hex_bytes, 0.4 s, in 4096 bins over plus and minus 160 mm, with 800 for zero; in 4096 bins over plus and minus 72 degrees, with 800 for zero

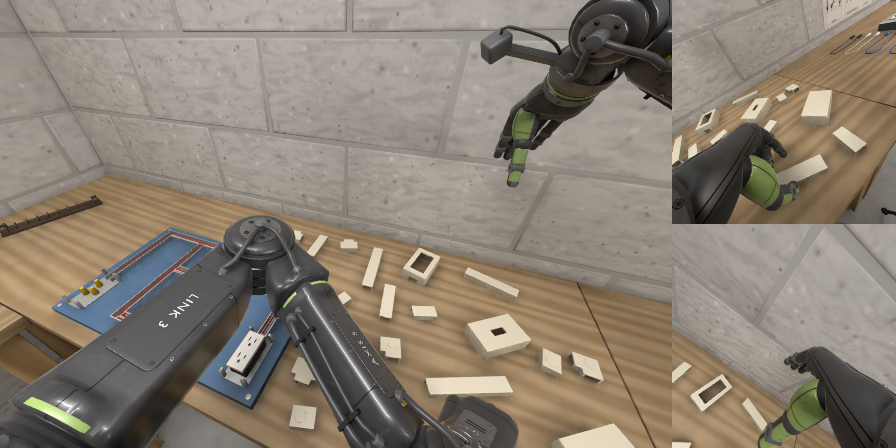R 293 181 413, 0 100 1, 34 -1 94, 96, tips 15 -12 123, 21 106 124, 4 106 125, -13 107 122, -28 104 102. L 198 452 76, 26 96 -14, -64 6 -77, 23, tips 15 -20 124, 15 -73 125, 6 -43 74, -10 -40 66, -21 -39 60. Base. Camera 493, 0 60 80, 100 0 0

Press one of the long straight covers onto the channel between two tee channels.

8008008008008008000008008008008008008008008008008008008008008008007E782587F80480B810C16800800800800800800800800800800800800800800800800800800
